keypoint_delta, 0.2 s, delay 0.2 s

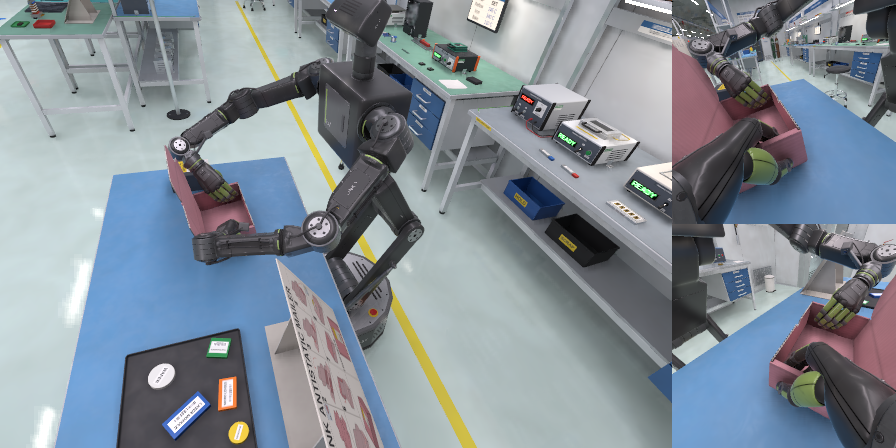R -315 795 1013, 50 81 30, 53 -1 -85, 5, tips 15 48 123, 20 68 125, 4 67 124, -12 64 121, -27 66 109. L -222 806 777, 42 85 33, 36 18 -91, 6, tips 17 -46 123, 20 -66 124, 4 -67 124, -12 -66 121, -29 -70 109. Base. Camera 855, 5 67 74, 100 -8 0

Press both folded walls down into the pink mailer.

R505496505501502494496502502t502520490i500492498m500498499r500498499l499500500 L503495507496500507500502496t501482492i500507498m500500500r500500500l501501500 B500499500
